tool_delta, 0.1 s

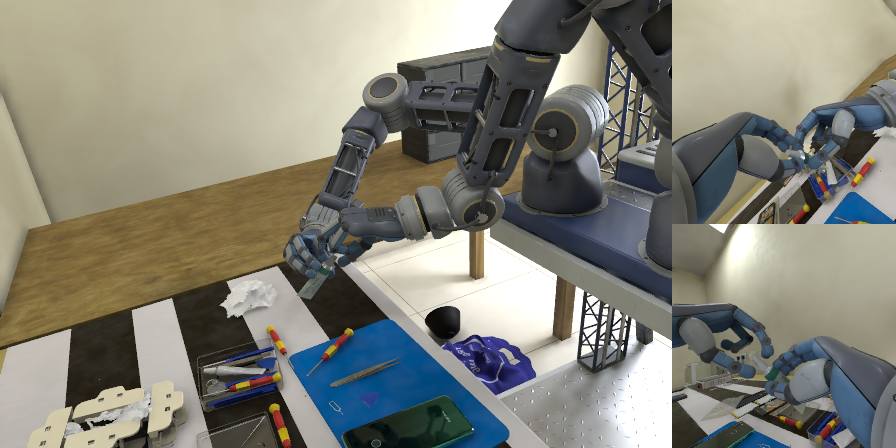R -68 395 691, 38 21 -90, -72 -54 -43, 15, tips 12 26 104, 20 53 105, 5 54 106, -8 36 47. L -44 369 683, -62 77 11, 78 61 14, 18, tips 13 -24 105, 20 -55 105, 6 -55 105, -8 -34 55. Camera 1225, -5 42 91, 99 11 0

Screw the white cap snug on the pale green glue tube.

R500500500500500500485t501507498i500496499m500497499r500500500 L499499500501500445501t500500500i500500500m500499500r500500500
